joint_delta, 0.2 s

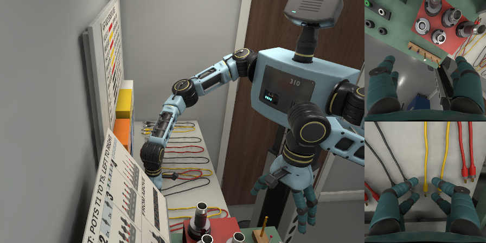R joints 63 24 -88 57 74 -69 -21, 547 -173 858, -2 1 -100, 54 84 0, 24, tips 19 -21 131, 19 20 131, -19 20 131, -19 -20 131. L joints 80 56 -63 102 -92 109 -46, 471 271 1175, 0 0 -100, 0 -100 0, 112, tips 19 66 131, 19 -66 131, -19 -66 131, -19 66 131. Torso joints 825. Base. Camera 952 484 1646, -54 -68 -49, -80 60 5

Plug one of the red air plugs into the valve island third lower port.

R490483500469498513488501t500500500i500500500m500500500r500500500 L500500500499500500500500 B500500500
